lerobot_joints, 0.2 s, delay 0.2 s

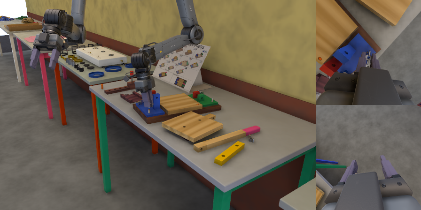R joints 12 3 -22 103 13 -74 4, 591 -119 1134, 64 7 -77, 10 -99 -1, 70. L joints -12 19 -36 102 34 -86 84, 301 204 902, 4 19 -98, 98 -20 0, 17. Torso joints 666. Base. Camera 1473 623 1407, -88 -28 -38, -30 95 0
{"right_j1.pos": 11.8, "right_j2.pos": 3.5, "right_j3.pos": -22.2, "right_j4.pos": 103.1, "right_j5.pos": 13.3, "right_j6.pos": -74.0, "right_j7.pos": 4.2, "right_grip.pos": 74, "left_j1.pos": -11.9, "left_j2.pos": 18.8, "left_j3.pos": -36.1, "left_j4.pos": 102.2, "left_j5.pos": 33.7, "left_j6.pos": -86.0, "left_j7.pos": 84.0, "left_grip.pos": 18, "t1.pos": 666.0, "forward.pos": 0.0, "left.pos": 0.0, "turn_left.pos": 0.0}

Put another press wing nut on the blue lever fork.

{"right_j1.pos": 11.8, "right_j2.pos": 3.5, "right_j3.pos": -22.2, "right_j4.pos": 103.1, "right_j5.pos": 13.3, "right_j6.pos": -74.0, "right_j7.pos": 4.2, "right_grip.pos": 74, "left_j1.pos": -12.2, "left_j2.pos": 17.6, "left_j3.pos": -35.1, "left_j4.pos": 100.3, "left_j5.pos": 33.2, "left_j6.pos": -84.4, "left_j7.pos": 83.4, "left_grip.pos": 0, "t1.pos": 666.1, "forward.pos": 0.0, "left.pos": 0.0, "turn_left.pos": 0.0}
